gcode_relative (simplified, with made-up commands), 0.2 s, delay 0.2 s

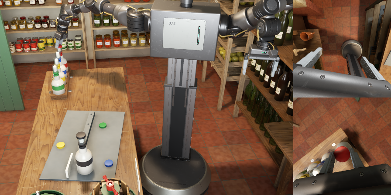R -258 -878 235, -5 -34 -94, -99 14 0, 42. L 430 343 504, 0 0 -100, 0 -100 0, 110. Base. Camera 1719 36 1187, -82 -12 -55, -15 99 1

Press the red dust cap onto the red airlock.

T1 G91 G1 X0.0 Y0.0 Z0.0 A0.0 B0.0 C0.0 S59.0
